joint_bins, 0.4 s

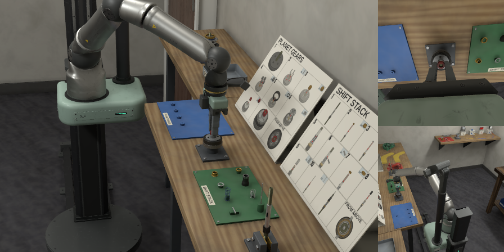R joints -16 45 33 74 -24 68 -41, 552 353 79, 0 0 -100, 100 2 0, 18. Torso joints 516. Base. Camera 2030 -78 865, -87 21 -45, 22 98 3

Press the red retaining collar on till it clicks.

127 131 127 129 127 124 129 0 128 128 128 128
